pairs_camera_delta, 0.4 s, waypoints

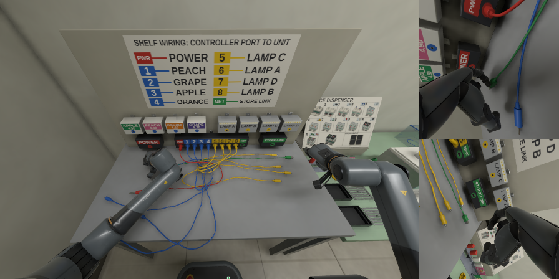R 453 89 595, 52 38 77, -25 -79 56, 16, tips 17 24 108, 26 68 109, 6 44 75, -13 40 67. L -299 146 690, -58 69 44, 23 65 -72, 40, tips 17 -8 118, 27 -85 118, 6 -44 75, -13 -40 66. Base. Camera 621, 0 -72 -70

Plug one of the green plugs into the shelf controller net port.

R: position x=+0 y=+0 z=+1 grip=+1 thumb thumb_x=+0 thumb_y=+0 thumb_z=+0 middle middle_x=+0 middle_y=+0 middle_z=-1 ring ring_x=+0 ring_y=+0 ring_z=-1 | L: position x=+0 y=+10 z=-4 rotation rx=-0.6 ry=+0.2 rz=+0.1 grip=-1 thumb thumb_x=+0 thumb_y=+0 thumb_z=+0 index index_x=+0 index_y=+0 index_z=+1 middle middle_x=+0 middle_y=+0 middle_z=-1 ring ring_x=+0 ring_y=+0 ring_z=+0 | base forward=+0 left=+0 turn_left=+0.0
